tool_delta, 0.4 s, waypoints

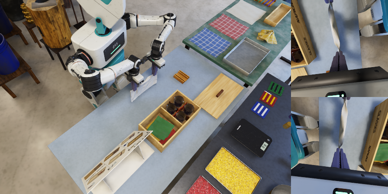R -38 1053 742, 0 100 0, 68 0 -73, 2. L 99 1053 878, 0 100 0, -68 0 73, 2. Base. Camera 1211, 3 84 54, 100 -4 0

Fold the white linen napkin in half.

R491465498500500497498 L507538499500501497499 B500500500
